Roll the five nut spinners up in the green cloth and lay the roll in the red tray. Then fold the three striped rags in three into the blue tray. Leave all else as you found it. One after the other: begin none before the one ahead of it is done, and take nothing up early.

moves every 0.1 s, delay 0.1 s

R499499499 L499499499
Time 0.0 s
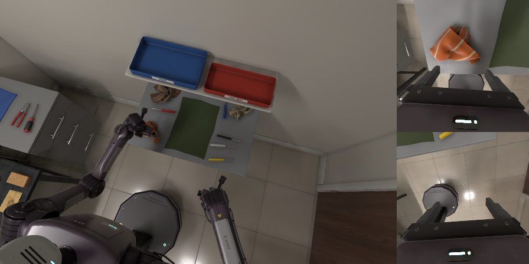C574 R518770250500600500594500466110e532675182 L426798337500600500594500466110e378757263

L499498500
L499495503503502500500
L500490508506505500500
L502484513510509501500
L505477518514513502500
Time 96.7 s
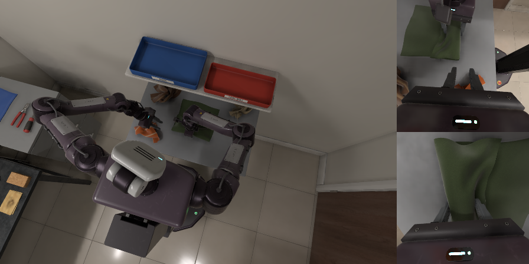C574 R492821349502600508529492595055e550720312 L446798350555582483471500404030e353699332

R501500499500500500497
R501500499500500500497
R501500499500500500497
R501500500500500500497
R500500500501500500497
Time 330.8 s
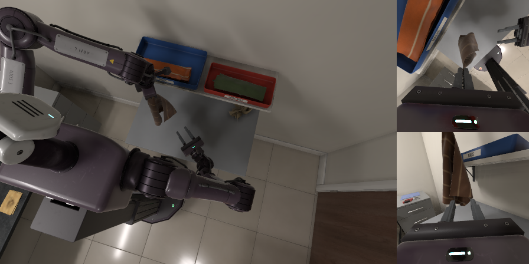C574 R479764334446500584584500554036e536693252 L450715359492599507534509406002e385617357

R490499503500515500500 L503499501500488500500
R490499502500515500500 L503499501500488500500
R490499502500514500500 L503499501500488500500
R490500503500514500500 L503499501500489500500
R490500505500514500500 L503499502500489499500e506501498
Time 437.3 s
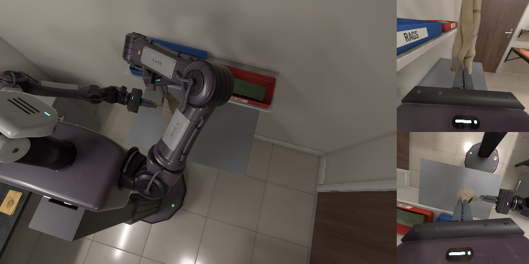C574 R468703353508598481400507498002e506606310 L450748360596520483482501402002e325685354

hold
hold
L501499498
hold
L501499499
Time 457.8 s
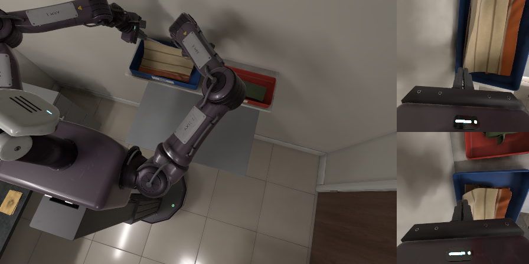C574 R495710413504592540474539412002e517625317 L440709429530590531475539412002e357628367

hold
hold
hold
R500501501502500499500 L500501502501500499500
R501504503503500499500 L501502504502500499500
R501506501503500499500 L501504504502500499500
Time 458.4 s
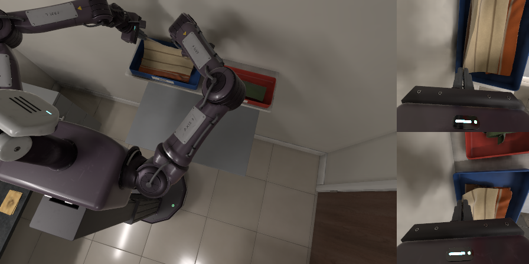C574 R495710413504591541475540412002e517625317 L440710430531590532475540412002e357628367

R500506499 L501505502502500499500
R499506498 L500506499
R499506498 L499506497501500500500
R499506498 L498507496
R499506497 L498507497
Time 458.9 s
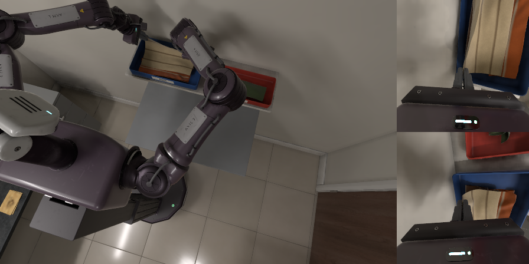C574 R495714414505590543475543413002e518627317 L440713431531589534475542413002e357630367

R498506495499500500500 L498507496
R498505494 L498506494499500500500
R498504492499500500500 L498504492
R498503491498500500500 L497502491499500501500
R497501490498500501500 L496502490498500501500
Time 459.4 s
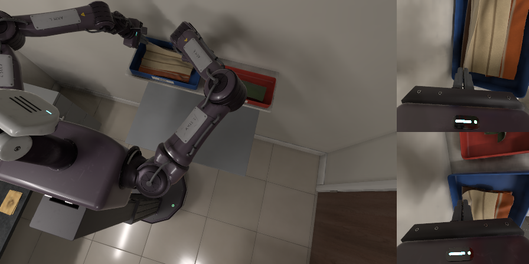C574 R494717412505591542475541412002e519628317 L440717429531589533475542413002e356632368

R497501490498500501500 L497501490
R497502491 L497501490498500500500
R497502491498500501500 L497502490498500501500
R497503491497500501500 L497503490497500501500
R497504491497500501500 L497504491497500501500
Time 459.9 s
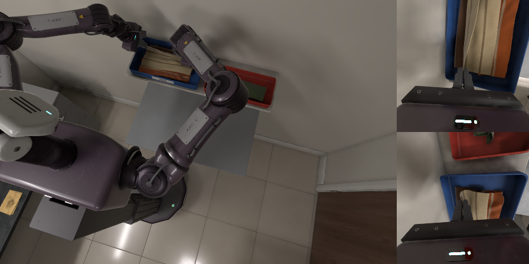C574 R493719407503592538474538411002e520628316 L438718424530590530475538411002e354632368

R497505491497500501500 L497505491497500501500
R498505492497500500500 L497505491497500501500
R498505492497500500500 L497505492497500501500
R497505492497500501500 L497505492497500501500e505501501
R497505492497500501500 L497506491497500501500e505501501
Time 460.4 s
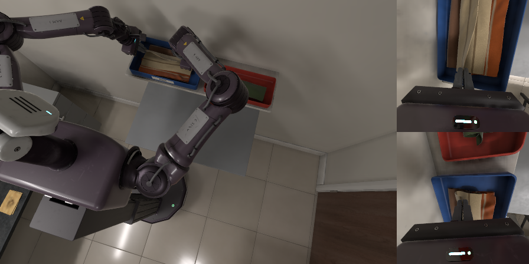C574 R492722403502595533474532409002e520629316 L437721420528593525474532409002e354633368

R498505492497500501500 L498505491497500501500e504502501
R498505493497500501500 L498505492497500501500
R498505493497500501500 L498505493496500501500
R498505494497500501500 L498506493496500501500
R499504494497500501500 L498505494497500500500
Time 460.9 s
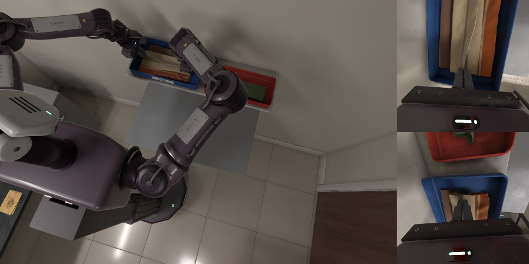C574 R491725400500596527473526407002e520630317 L436724416527595519474526407002e355633368

R499504494497500501500 L498504495497500500500
R498503495497500501500 L498503495497500501500
R498501496 L499502496
R499500498
hold
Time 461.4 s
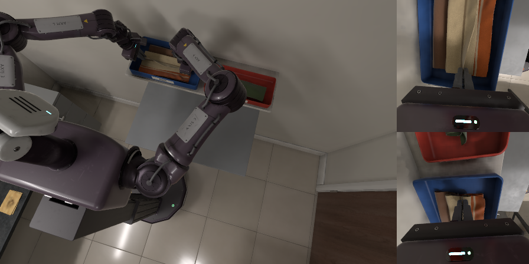C574 R490727398498598522473521406002e519631318 L435727414525596514473521406002e356634369

L499499498
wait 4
R499499499
hold
hold
hold
R499499498500500500518 L499499498500500500518
R499498497 L499499497
R499498497 L499498497
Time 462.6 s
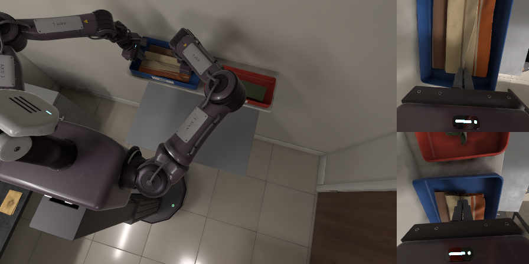C574 R490727398498598522473521406002e519631318 L435727414525596514473521406002e356634369

R499498497 L499498497
hold
R500499498
hold
hold
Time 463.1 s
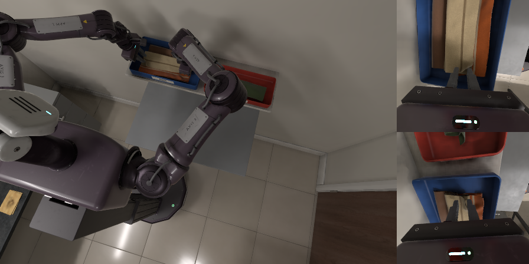C574 R490727397498598522473521406020e519631318 L435727413525596514473521406020e355634369

hold
R499496497 L498496496
R498493494 L498493494
R498491493 L498491493
R498491492 L497491493
R498490493 L497490493
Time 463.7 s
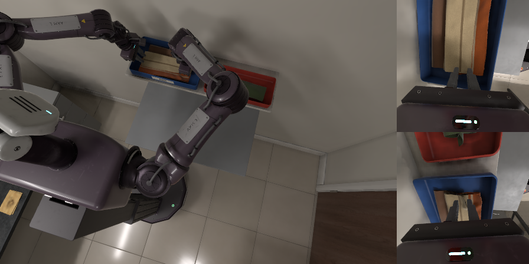C574 R490725396498597522473521406020e520630316 L435724412525596514473521406020e354633368

R497489492 L497489492
R497486490 L497486491
R498483489 L496483489
R497480488501500499500 L496479487501500500500e493488494
R497477486 L495477486
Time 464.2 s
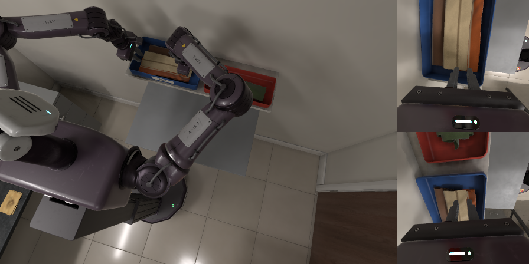C574 R489718392499597522473521406020e522626312 L433718408525596514473521406020e350630366

R497476485e501487490 L494477486501500500500
R497477486 L495477487
R497478487501500500500 L495478487
R497477487 L495477487500501499500
R497477486 L495477487
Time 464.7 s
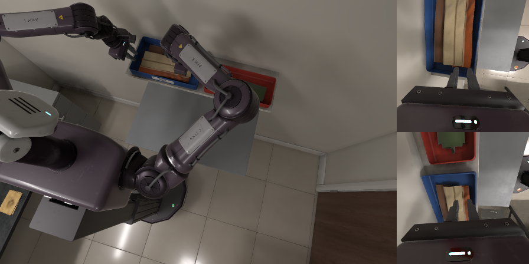C574 R487705385499597524473523406020e524620305 L431705401526595516473523406020e345623362

R496477486 L495477487501500500500
R497477486500500499500 L495477487
R497478487501500499500 L495478487e496489492
R498483489 L496483489
R499487492 L497488492501500500500
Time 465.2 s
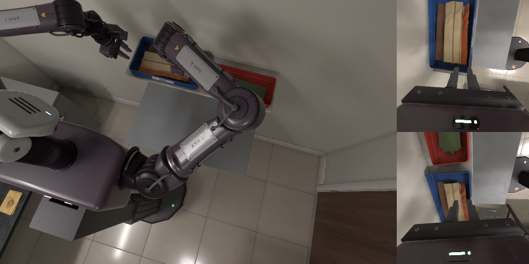C574 R486693378500597525473524407020e526615298 L428693394526595517473524407020e340618358

R499493496 L498493496
hold
hold
L500500499
R500499497500500500540 L499500498500500500540
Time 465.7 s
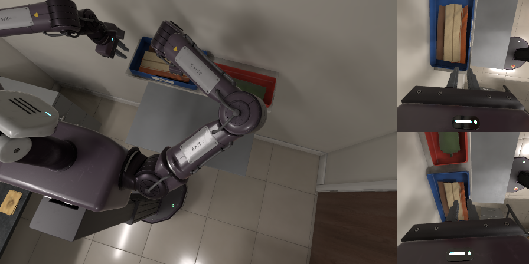C574 R485690376500597525473524407020e526614297 L428690393526595517473525407020e338617356

R502501494500499501540 L494501496499500499540
R504503490500499503540 L489503494498501498540
R507505486500499504540 L483506493498501496540
R510506484500499505540 L479508492498501496540
R511506483500499505540 L477509492497501496540
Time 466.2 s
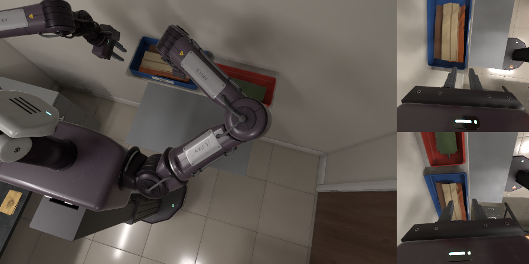C574 R488691373496597525474523406051e530617292 L423691391530594515473523407035e332620355

R511507482500499505540 L477509492497501496540
R511507482500499505530e513512479 L477508492497501495540
R511507482500499506500e511512479 L478508492497501495531
R511507481499499506500 L478508491497501496500
R511507481499499505500 L477508491497501496500
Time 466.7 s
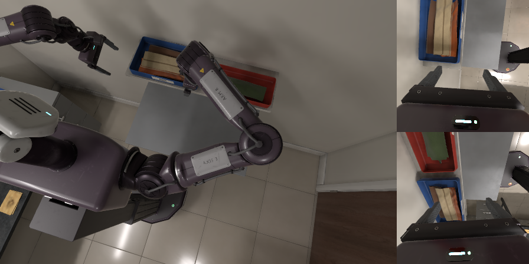C574 R494695364486596525473521406110e538624280 L411696387538592509473521406107e316629349

R512507482500499505500 L477508492497501496500
R512507482500499505500 L477509492497501496500
R511507482499500505500 L478509492496501496500
R511507482499500505500 L478508492496501496500
R511507482500499505500 L478508492497500496500
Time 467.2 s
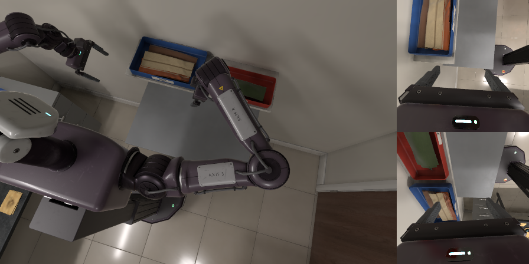C574 R500700354476594524473517405110e544635267 L399701383545589503473517405110e304639340

R510506483500499505500 L479508492498501496500
R508504486499499504500 L483506493498501497500
R506503490499499503500 L487504495498500498500
R503502495500500501500 L493502498499500499500
hold
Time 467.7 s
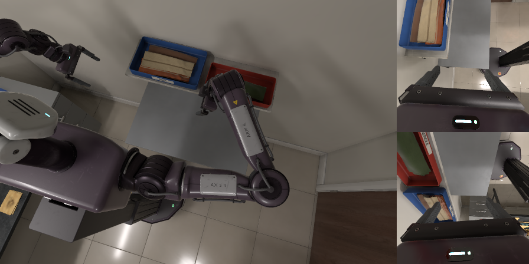C574 R505703346467592523473514405110e545644258 L389705380551586498473514405110e297647331

hold
hold
hold
hold
hold
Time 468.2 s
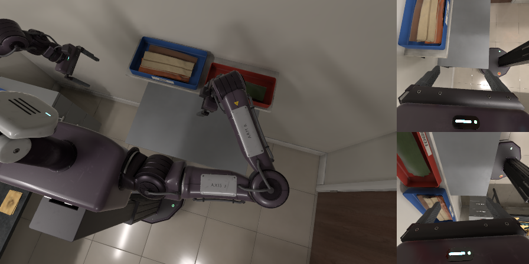C574 R506703346468592523473514405110e545644258 L388705380551586498473514405110e297648331

hold
hold
hold
hold
hold
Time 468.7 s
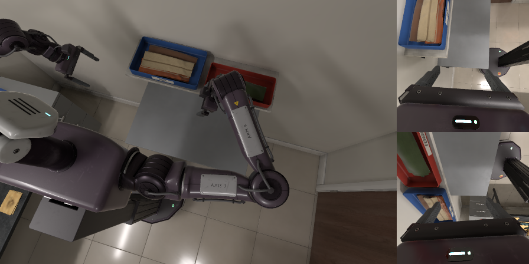C574 R506703346468592523473514405110e545644258 L388705380551586498473514405110e297648331

hold
hold
hold
hold
hold
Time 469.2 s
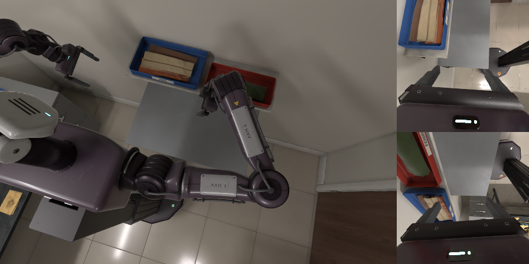C574 R506703346468592523473514405110e545644258 L388705380551586498473514405110e297648331

done
